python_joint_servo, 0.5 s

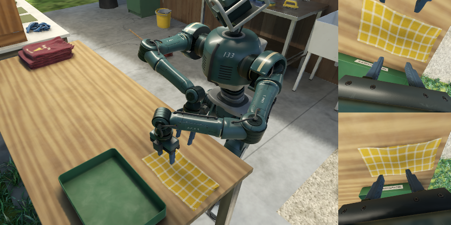R joints 99 -3 -105 95 -97 74 93, 398 103 160, 26 2 -97, -12 99 -1, 55. L joints 80 27 -81 78 85 -96 -123, 522 135 160, -9 -1 -100, -12 99 0, 55. Torso joints 424. Base. Camera 947 667 926, -50 -60 -62, -77 63 0
right.servo_j([1.730, -0.061, -1.837, 1.654, -1.699, 1.299, 1.624])
right.gripper.move(0.055)
left.servo_j([1.403, 0.472, -1.406, 1.358, 1.476, -1.675, -2.145])
left.gripper.move(0.055)
torso.move(0.424)
base.move(0.000, 0.000, 0.000)

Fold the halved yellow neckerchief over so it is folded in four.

right.servo_j([1.719, -0.160, -1.822, 1.534, -1.671, 1.343, 1.716])
left.servo_j([1.408, 0.470, -1.409, 1.356, 1.473, -1.683, -2.263])
